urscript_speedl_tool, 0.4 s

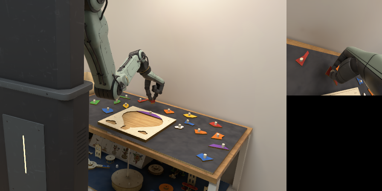R 89 495 1450, 0 100 0, 89 0 46, 0, tips 19 43 148, 21 70 150, 9 53 78, -13 51 69. Base. Camera 579, 2 32 95, 100 -8 0

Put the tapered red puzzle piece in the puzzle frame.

speedl(in_tool([-0.027, -0.093, 0.001, -0.01, 0.00, -1.22]), a=5)
rq_move(255)
set_thumb([0.000, 0.000, 0.000])
set_index([0.000, 0.000, 0.000])
set_middle([0.000, 0.000, 0.000])
set_ring([0.000, 0.000, 0.000])
set_base([0.000, 0.000, 0.000])
